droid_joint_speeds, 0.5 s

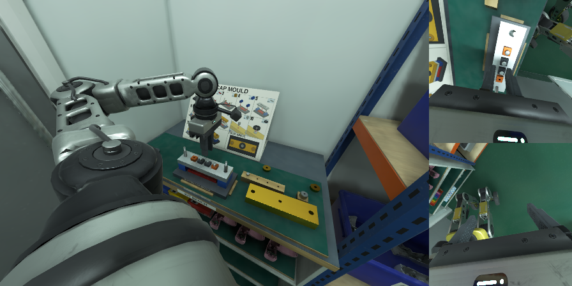R joints 150 89 -106 143 -52 114 -118, 199 -299 1053, 0 0 -100, 0 -100 0, 110. L joints 78 104 -68 130 99 -97 -33, 264 404 961, 0 0 -100, -86 -50 0, 22. Torso joints 361. Base. Head 58 35. Camera 86 75 1251, 43 69 -58, 85 -53 0

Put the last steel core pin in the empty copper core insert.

[0.01, -0.01, 0.01, -0.01, 0.02, 0.01, 0.01, 0.00, 0.06, -0.93, -0.16, -0.34, -0.25, -0.05, 0.54, 0.76, -0.005, 0.000, 0.000, 0.000, 0.00, 0.00]
